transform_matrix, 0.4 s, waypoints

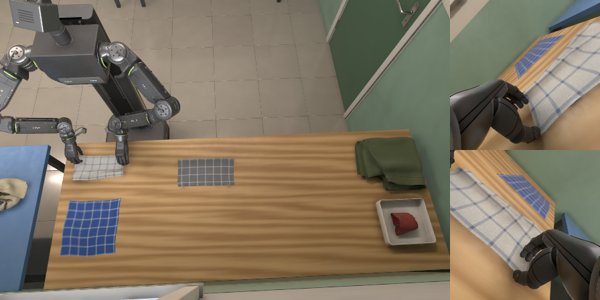R 386 -105 792, 0 0 -100, 100 -1 0, 24, tips 13 22 104, 17 59 105, 4 59 105, -11 57 102, -24 59 92. L 408 122 799, 24 -2 -97, -97 5 -24, 43, tips 13 -12 104, 17 -67 105, 3 -68 105, -10 -68 102, -23 -70 92. Base. Camera 967 634 2217, -38 2 -92, 4 100 0
right matrix: 0.006 1.000 0.000 0.386 1.000 -0.006 0.004 -0.105 0.004 0.000 -1.000 0.792; gripper: 0.024; thumb: 0.013 0.022 0.104; index: 0.017 0.059 0.105; middle: 0.004 0.059 0.105; ring: -0.011 0.057 0.102; little: -0.024 0.059 0.092
left matrix: -0.050 -0.969 0.240 0.408 -0.999 0.047 -0.018 0.122 0.006 -0.241 -0.971 0.799; gripper: 0.043; thumb: 0.013 -0.012 0.104; index: 0.017 -0.067 0.105; middle: 0.003 -0.068 0.105; ring: -0.010 -0.068 0.102; little: -0.023 -0.070 0.092
base: 0.000 0.000 0.000

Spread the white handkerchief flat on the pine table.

right matrix: 0.004 1.000 -0.015 0.383 1.000 -0.004 0.002 -0.105 0.002 -0.015 -1.000 0.787; gripper: 0.015; thumb: 0.014 0.032 0.102; index: 0.017 0.053 0.104; middle: 0.004 0.057 0.104; ring: -0.011 0.054 0.102; little: -0.023 0.056 0.092
left matrix: -0.050 -0.969 0.244 0.409 -0.999 0.047 -0.017 0.122 0.005 -0.244 -0.970 0.794; gripper: 0.050; thumb: 0.015 -0.005 0.105; middle: 0.003 -0.069 0.105; ring: -0.010 -0.069 0.102
